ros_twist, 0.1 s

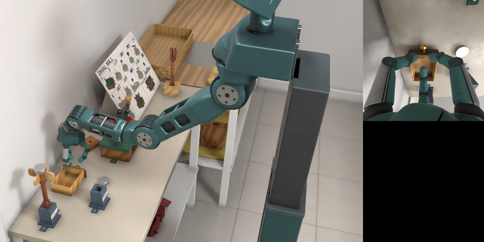R 647 -103 75, 0 1 -100, -85 53 0, 29, tips 0 -23 152, 20 11 153, -20 11 153. Base. Camera -33 1108 1229, 18 -79 -58, -97 -25 4

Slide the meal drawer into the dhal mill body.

twist: {linear: {x: -0.001, y: 0.000, z: -0.037}, angular: {x: 0.00, y: 0.00, z: 0.00}}
gripper: {position: 0.029}
thumb: {thumb_x: 0.000, thumb_y: 0.000, thumb_z: 0.000}
index: {index_x: 0.000, index_y: 0.000, index_z: 0.000}
middle: {middle_x: 0.000, middle_y: 0.000, middle_z: 0.000}
cmd_vel: {linear: {x: 0.000, y: 0.000}, angular: {z: 0.00}}
